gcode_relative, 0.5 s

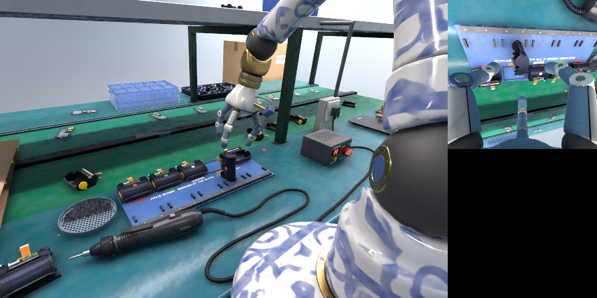R 499 -122 132, 13 22 -97, 49 84 25, 85, tips 0 -51 147, 44 25 146, -44 25 146. Base. Camera 41 283 399, 69 -57 -44, -63 -78 3

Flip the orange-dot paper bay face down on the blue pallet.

G91 G1 X2.9 Y21.0 Z-5.2 A-24.7 B-0.1 C-15.8 S85.2
